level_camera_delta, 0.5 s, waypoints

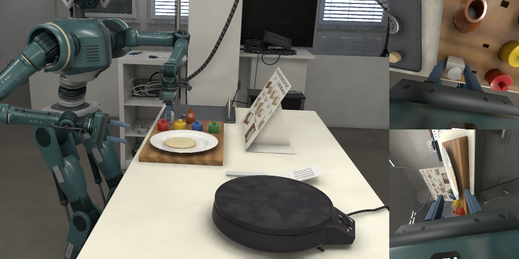R -247 511 1529, 96 24 13, -23 97 -3, 50. L -98 534 1856, 0 100 0, -7 0 -100, 47. Base. Camera 1432, 1 30 95, 100 -3 0

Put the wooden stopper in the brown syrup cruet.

R500500500500500500500 L500456503500500500500 B500500500
